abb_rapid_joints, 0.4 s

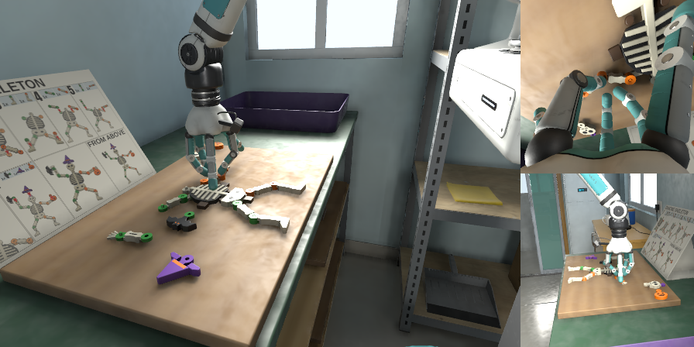R joints 8 49 94 0 37 -17, 616 -74 47, -1 0 -100, 99 16 -1, 19, tips 0 -16 145, 109 -35 133, 11 14 146, -11 14 146, -113 -36 129. Torso joints 712. Base. Camera 270 527 325, 33 -86 -39, -94 -35 -4
MoveAbsJ [7.6,49.3,94.3,-0.2,37.2,-16.9], vmax, fine, tool0;
g_MoveTo 18.9;
Set_thumb [0.0,-16.2,145.3];
Set_index [108.7,-35.0,133.0];
Set_middle [10.9,14.5,146.2];
Set_ring [-11.0,14.4,146.3];
Set_little [-112.7,-36.4,129.4];
Set_torso [712.5];
Set_base [0.0,0.0,0.0];

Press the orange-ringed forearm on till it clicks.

MoveAbsJ [7.2,46.6,96.0,0.1,37.4,-18.2], vmax, fine, tool0;
g_MoveTo 27.0;
Set_thumb [0.0,-23.8,148.2];
Set_index [111.8,-36.0,130.2];
Set_middle [11.9,16.5,146.2];
Set_ring [-12.0,16.4,146.3];
Set_little [-112.7,-36.2,129.4];
Set_base [0.1,0.0,0.0];
